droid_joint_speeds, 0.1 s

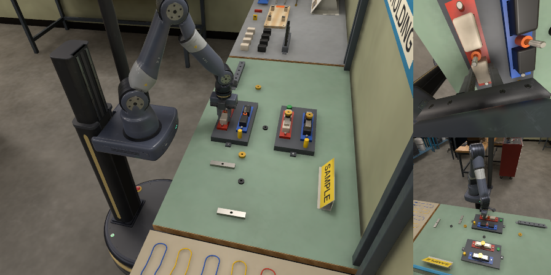R joints -30 36 109 0 35 120, 370 182 895, 0 0 -100, 100 1 0, 31. Torso joints 546. Base. Camera 657 -912 1816, -24 70 -67, 96 27 -6

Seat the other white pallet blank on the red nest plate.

[0.00, 0.00, 0.00, 0.00, 0.00, 0.00, 0.58, 0.000, 0.000, 0.000, 0.00]
